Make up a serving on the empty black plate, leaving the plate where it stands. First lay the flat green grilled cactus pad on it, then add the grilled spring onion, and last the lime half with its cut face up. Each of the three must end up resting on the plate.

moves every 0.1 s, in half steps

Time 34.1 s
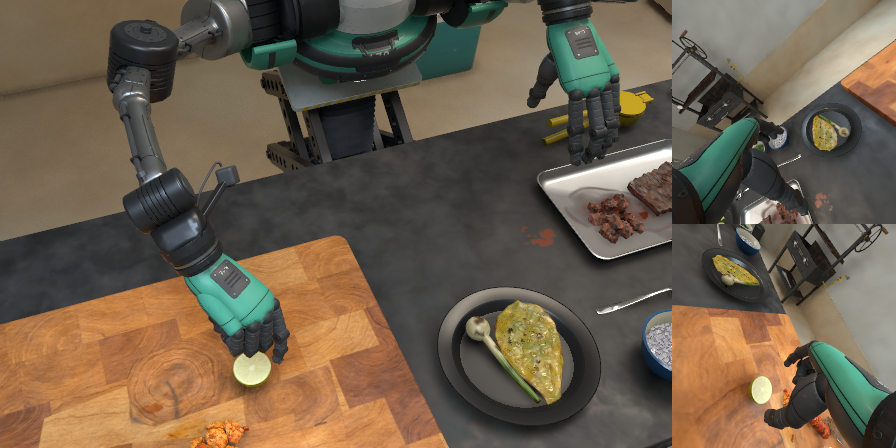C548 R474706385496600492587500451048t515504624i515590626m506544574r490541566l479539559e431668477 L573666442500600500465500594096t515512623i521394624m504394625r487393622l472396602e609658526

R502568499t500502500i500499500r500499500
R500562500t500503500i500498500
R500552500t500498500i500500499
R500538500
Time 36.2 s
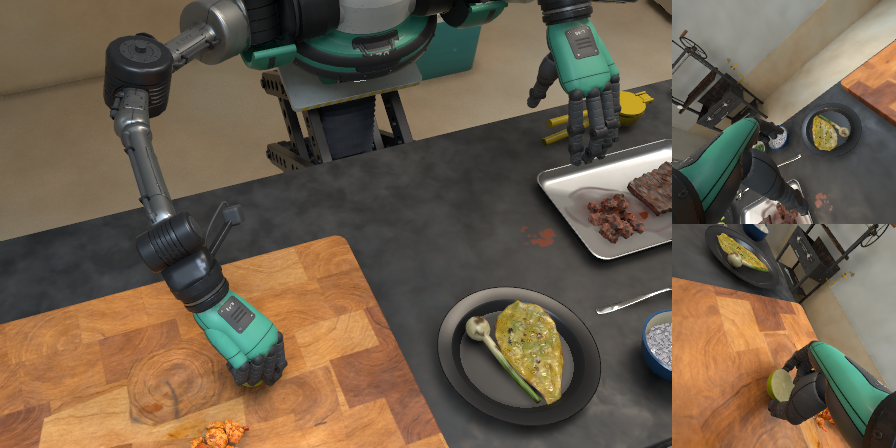C548 R474721384496600492587500451026t515517625i515572626m506544570r490540562l480539556e429674477 L573666442500600500465500594096t515512623i521394624m504394625r487393622l472396602e609658526

R503490501i501486497m500500497r500500497l500500498
R504484500m500500497r500500497l500500498
R507474501m500500497l500501498e506484499
R507466501i502486497m500500497r499501497l500501498
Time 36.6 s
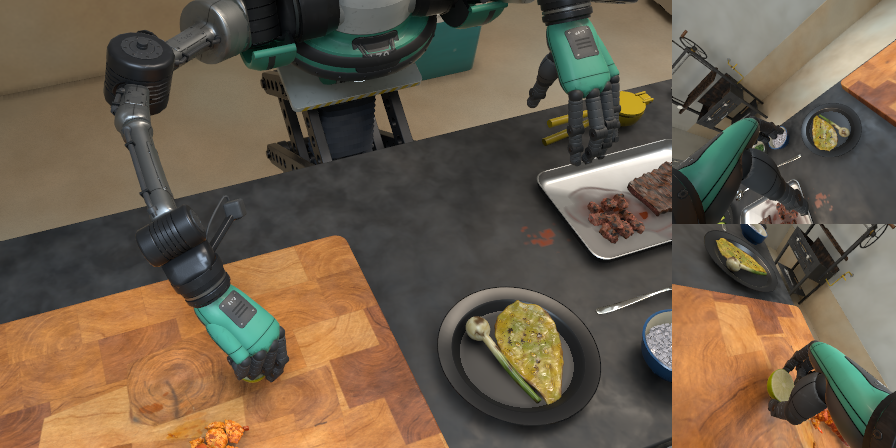C548 R475719384496600492587500451026t515517625i515572626m506544566r491540559l479540553e429673477 L573666442500600500465500594096t515512623i521394624m504394625r487393622l472396602e609658526

R507458501
R509456500m500501498l500501499
R510460502r500501499
R508466503l500501499
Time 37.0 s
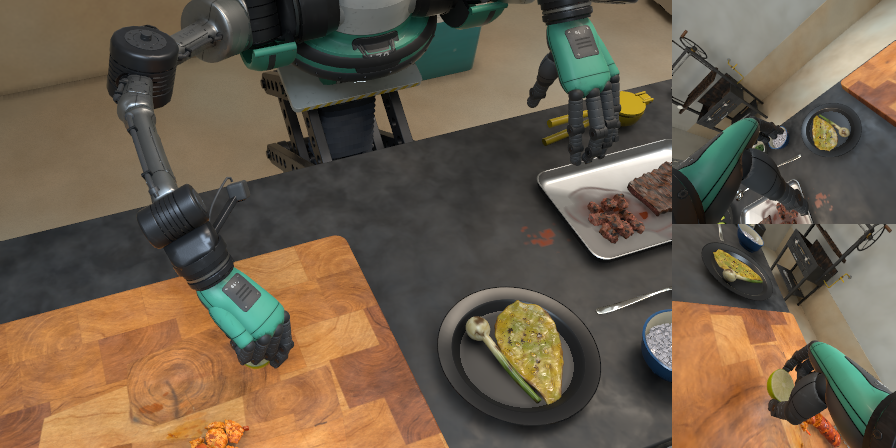C548 R477710385496600492587500451026t515517625i515572626m506545563r490542557l478541551e431670476 L573666442500600500465500594096t515512623i521394624m504394625r487393622l472396602e609658526

R505478502i501486497r500502499
R502490499
hold
hold
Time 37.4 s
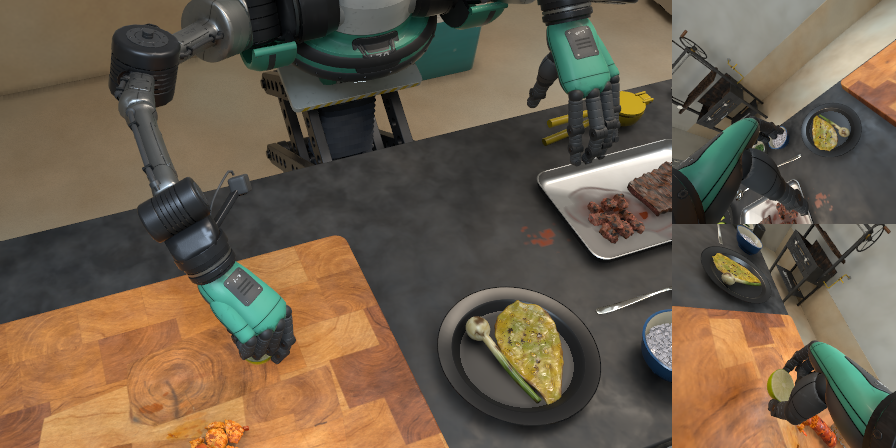C548 R477708384496600492587500451026t515517625i515572625m506545563r490543556l478541551e432669476 L573667442500600500465500594096t515512623i521394624m504394625r487393622l472396602e609658526

R528496505
R559494509500502500500e516488497
R588492511500504500500e529478496
R602496512500506500500
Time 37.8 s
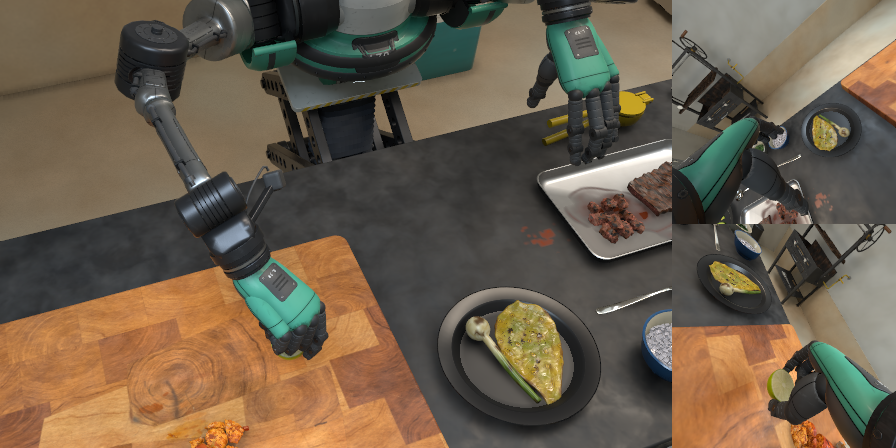C548 R490707386496600493586500449026t515517625i515572625m506545563r490543556l478541551e435666475 L573666442500600500465500594096t515512623i521394624m504394625r487393622l472396602e609658526

R610500512498508501500
R613506513497510499500
R614510515499514498500e555480491
R614512515499514498500
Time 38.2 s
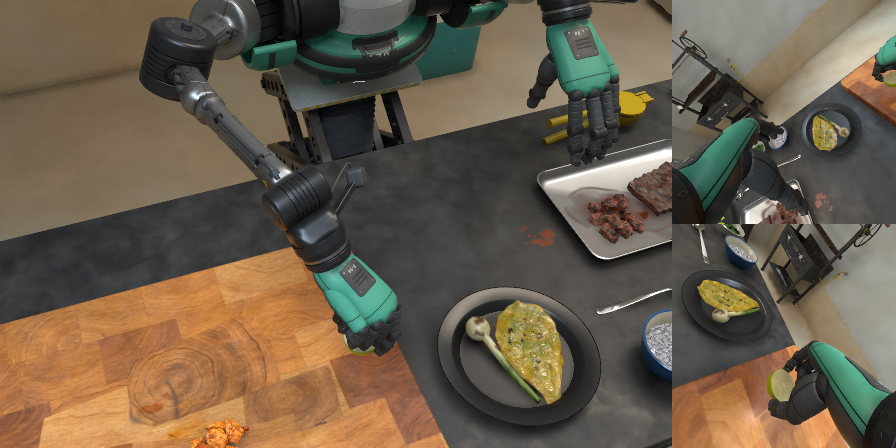C548 R511708388495600493582500443026t515517625i515571625m506545563r490543556l478541551e445663473 L573667442500600500465500594096t515512623i521394624m504394625r487393622l472396602e609658526

R614512515498516501500
R616514514498516501500
R613516513500514500500e588494496
R606520512499514498500
